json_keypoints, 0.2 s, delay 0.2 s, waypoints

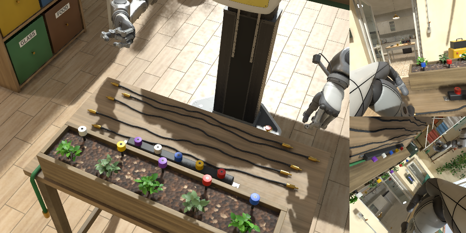R 505 -327 254, 97 -8 23, 10 99 -11, 11, tips 17 31 122, 18 70 124, 7 47 80, -11 43 71. L 517 367 180, 39 -37 -84, -91 -31 -28, 12, tips 16 -31 122, 18 -71 123, 7 -47 81, -11 -43 72. Base. Camera 1452 369 1097, -62 -29 -72, -43 90 1
{"right": {"points": [389.0, -317.3, 226.1, 503.7, -341.9, 255.5, 507.0, -311.2, 252.2], "thumb": [16.5, 31.3, 122.2], "index": [18.1, 70.0, 123.7], "middle": [6.7, 47.0, 80.5], "ring": [-10.8, 43.3, 71.3]}, "left": {"points": [470.0, 411.8, 280.9, 502.3, 362.4, 175.2, 531.1, 372.3, 184.2], "thumb": [16.4, -30.8, 122.3], "index": [17.8, -70.7, 123.3], "middle": [6.7, -46.9, 80.6], "ring": [-11.1, -43.4, 71.5]}, "base": [0.0, 0.0, 0.000]}

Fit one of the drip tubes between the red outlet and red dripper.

{"right": {"points": [389.7, -311.4, 233.9, 505.5, -346.3, 237.9, 510.4, -316.0, 241.0], "thumb": [16.1, 31.2, 122.3], "index": [17.6, 70.7, 123.6], "middle": [6.7, 47.1, 80.8], "ring": [-11.1, 43.3, 71.2]}, "left": {"points": [466.9, 403.8, 270.7, 495.0, 361.5, 160.9, 523.6, 370.2, 169.2], "thumb": [16.3, -31.5, 121.2], "index": [17.6, -70.8, 123.3], "middle": [6.2, -46.9, 80.5], "ring": [-11.1, -43.3, 71.8]}, "base": [0.6, 0.1, 0.000]}
